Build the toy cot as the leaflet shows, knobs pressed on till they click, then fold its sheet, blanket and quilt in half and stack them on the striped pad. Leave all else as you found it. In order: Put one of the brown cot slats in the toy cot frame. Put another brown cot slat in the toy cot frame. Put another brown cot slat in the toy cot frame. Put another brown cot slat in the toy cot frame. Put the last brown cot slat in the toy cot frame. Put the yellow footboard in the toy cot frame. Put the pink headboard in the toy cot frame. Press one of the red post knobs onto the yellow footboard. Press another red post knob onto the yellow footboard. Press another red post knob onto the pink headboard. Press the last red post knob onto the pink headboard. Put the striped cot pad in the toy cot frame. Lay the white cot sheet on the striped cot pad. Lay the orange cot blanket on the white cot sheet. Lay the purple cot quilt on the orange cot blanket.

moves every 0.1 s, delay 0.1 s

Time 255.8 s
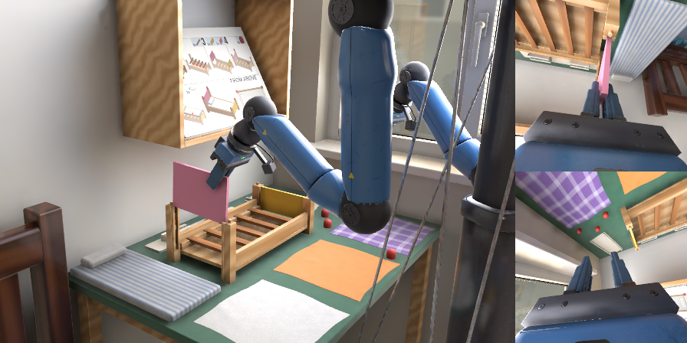C517 R584587620469584545417500444037e640589545 L476602556454582533442500419012e554589486

hold
hold
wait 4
L500500500500500500500
L500500500499500499500
hold
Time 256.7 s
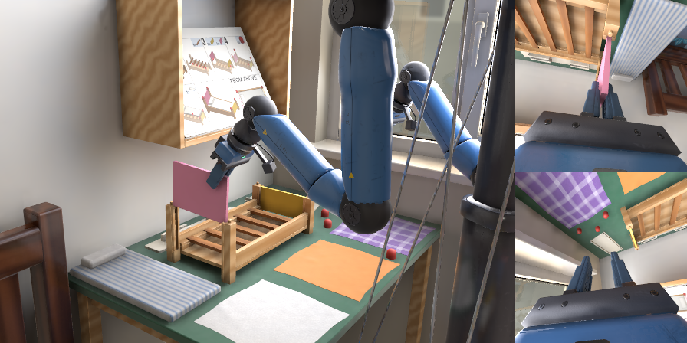C517 R584587620469584545417500444037e640589545 L476602556454583533442500419012e554589487

L499500500
L499500500500500499500
hold
L499499501499500500500
L499500501499500500500
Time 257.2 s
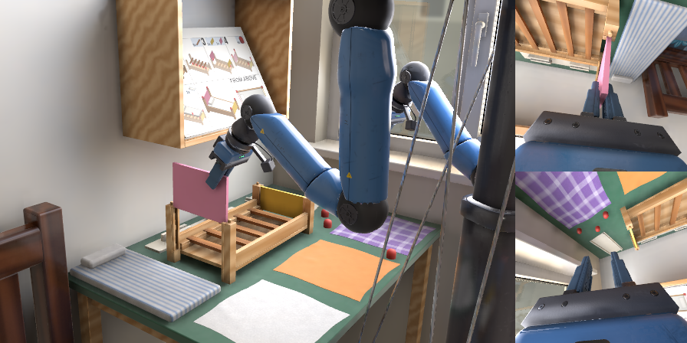C517 R584587620469584545417500444037e640589545 L476602556456584532442501419012e552589488

hold
L500502500
L500503500
L500503500
hold
